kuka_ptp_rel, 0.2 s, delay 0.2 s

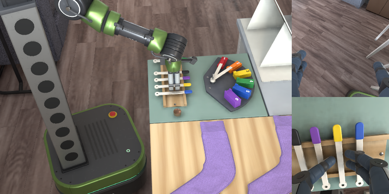R joints 33 -10 79 37 -82 66, 334 -311 802, -1 -3 -100, -33 -94 3, 18, tips 0 -18 146, 12 17 147, -12 17 146. L joints 75 -20 108 54 -110 17, 311 420 991, 69 13 -71, 18 -98 0, 126, tips 0 75 145, 12 -74 147, -12 -74 147. Torso joints 819. Base. Camera -58 -1256 1780, 20 67 -71, 93 -35 -7

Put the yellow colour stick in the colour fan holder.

R: PTP_REL {A1 -0.16, A2 0.22, A3 -0.26, A4 0.04, A5 0.12, A6 0.10}
R: GRIP(0.0)
R: SET_thumb({thumb_x 0.0, thumb_y 2.2, thumb_z 0.0})
R: SET_index({index_x 0.0, index_y -2.0, index_z 0.1})
R: SET_middle({middle_x 0.0, middle_y -3.2, middle_z 0.1})
